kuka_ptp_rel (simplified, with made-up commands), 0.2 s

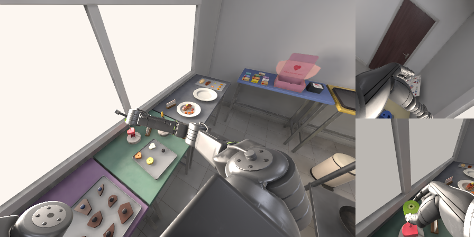R joints 48 28 -50 78 9 -62 110, 704 -195 185, 52 38 -77, 59 -81 0, 15, tips 13 20 104, 12 59 105, 5 37 53, -8 35 47, -18 35 43. L joints 56 -13 33 137 109 71 -110, 360 506 537, 68 70 -22, 72 -69 5, 81, tips 13 10 103, 18 -89 104, 3 -90 105, -11 -90 102, -24 -88 86. Torso joints 766. Base. Head -42 43. Camera 116 -56 691, 54 -49 -68, -68 -74 0

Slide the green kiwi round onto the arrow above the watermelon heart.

R: PTP_REL {A1 -0.28, A2 -0.52, A3 -0.11, A4 -0.94, A5 -0.60, A6 0.75, A7 0.28}
R: GRIP(0.3)
